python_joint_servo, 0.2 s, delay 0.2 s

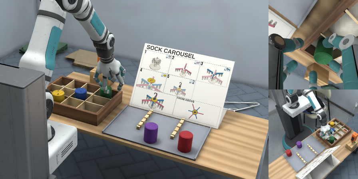R joints 2 23 111 0 24 -74, 644 -23 456, 36 -2 -93, 30 95 10, 69, tips 0 -42 147, 41 -13 146, 25 34 146, -25 34 147, -41 -13 147. Torso joints 600. Camera -841 -644 1257, 84 29 -46, 35 -93 6
arm.servo_j([0.040, 0.408, 1.936, -0.004, 0.425, -1.288])
arm.gripper.move(0.069)
arm.move_thumb(0.000, -0.042, 0.147)
arm.move_index(0.041, -0.013, 0.146)
arm.move_middle(0.025, 0.034, 0.146)
arm.move_ring(-0.025, 0.034, 0.147)
arm.move_little(-0.041, -0.013, 0.147)
torso.move(0.600)

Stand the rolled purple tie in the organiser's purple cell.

arm.servo_j([0.196, 0.244, 2.186, -0.006, 0.215, -1.271])
arm.move_index(0.040, -0.013, 0.146)
arm.move_ring(-0.026, 0.035, 0.147)
arm.move_little(-0.041, -0.014, 0.147)
